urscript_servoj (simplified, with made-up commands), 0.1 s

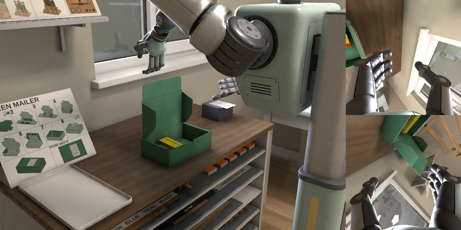R joints 45 93 -94 114 21 37 6, 448 -295 973, 53 83 -18, -63 53 57, 119, tips 0 -68 145, 23 67 147, 0 68 147, -23 70 147. L joints 129 19 -116 116 -56 -15 0, 598 5 1133, 66 -18 -73, 73 -3 68, 52, tips 0 36 145, 23 -34 146, 0 -34 147, -23 -34 146. Torso joints 749. Base. Camera -335 924 1382, 62 -71 -34, -76 -65 -1
right: servoj([0.7780, 1.6309, -1.6330, 1.9984, 0.3594, 0.6429, 0.1118])
right: rq_move(15)
right: set_thumb([0.000, -0.068, 0.145])
right: set_index([0.023, 0.067, 0.147])
right: set_middle([0.000, 0.068, 0.147])
right: set_ring([-0.023, 0.070, 0.147])
left: servoj([2.2590, 0.3273, -2.0183, 2.0225, -0.9753, -0.2572, 0.0046])
left: rq_move(150)
left: set_thumb([0.000, 0.036, 0.145])
left: set_index([0.023, -0.034, 0.146])
left: set_middle([0.000, -0.034, 0.147])
left: set_ring([-0.023, -0.034, 0.146])
set_torso([0.749])
set_base([0.000, 0.000, 0.0000])

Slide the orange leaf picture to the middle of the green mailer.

right: servoj([0.7794, 1.6328, -1.6316, 2.0025, 0.3559, 0.6408, 0.1091])
right: set_thumb([0.000, -0.069, 0.145])
right: set_index([0.023, 0.067, 0.146])
right: set_middle([0.000, 0.067, 0.147])
right: set_ring([-0.023, 0.068, 0.147])
left: servoj([2.2643, 0.0696, -2.0106, 1.9006, -1.1429, -0.2714, 0.1935])
left: rq_move(149)
left: set_thumb([0.000, 0.036, 0.144])
left: set_index([0.023, -0.035, 0.147])
set_base([0.000, 0.000, -0.0001])
